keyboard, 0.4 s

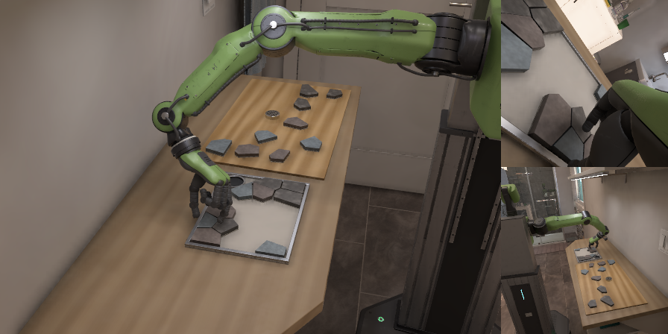R -86 699 928, -11 92 -39, 94 -3 -34, 25, tips 14 19 124, 15 75 126, 6 44 74, -10 40 66. Base. Camera 732, 0 53 85, 100 -1 0

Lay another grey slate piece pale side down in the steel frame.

> r37 x1
